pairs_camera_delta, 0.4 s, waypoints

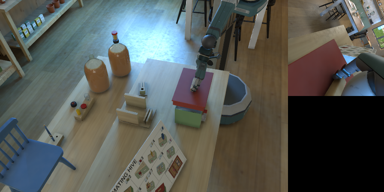R 285 -69 1423, -22 61 76, -21 73 -65, 79, tips 16 1 125, 21 90 128, 4 99 126. Base. Camera 2065, -8 -67 -74

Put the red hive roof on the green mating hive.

position x=+0 y=+8 z=+10 rotation rx=+0.0 ry=-0.1 rz=+0.2 grip=-15 thumb thumb_x=-2 thumb_y=+22 thumb_z=-1 index index_x=-1 index_y=+3 index_z=-1 middle middle_x=+0 middle_y=-20 middle_z=-1 | base forward=+0 left=+0 turn_left=+0.0
